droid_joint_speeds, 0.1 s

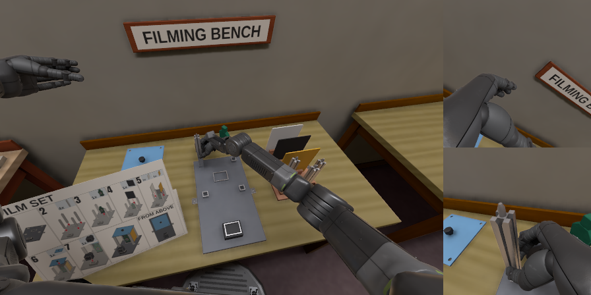R joints 46 5 -59 64 51 -38 41, 542 133 102, -16 62 -77, 97 24 0, 15, tips 15 29 124, 25 58 126, 6 59 125, -10 43 56, -22 42 51. L joints 23 48 28 120 64 -83 84, 455 387 495, 59 -73 -34, -74 -66 12, 96, tips 15 12 123, 21 -106 124, 4 -106 125, -13 -107 122, -28 -104 102. Torso joints 381. Base. Head 4 49. Camera 70 8 690, 65 4 -76, 7 -100 0

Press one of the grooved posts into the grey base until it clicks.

[-0.01, -0.03, -0.01, -0.09, 0.04, 0.05, -0.07, 0.99, -0.007, 0.016, -0.002, 0.003, -0.012, 0.000, 0.001, -0.012, -0.001, 0.000, 0.000, 0.000, 0.000, 0.000, 0.000, 0.00, 0.00, -0.01, -0.01, 0.00, 0.01, 0.00, 0.00, 0.000, 0.000, 0.000, 0.000, 0.000, 0.000, 0.000, 0.000, 0.000, 0.000, 0.000, 0.000, 0.000, 0.000, 0.000, 0.000, 0.000, 0.000, 0.00, 0.00, 0.00]
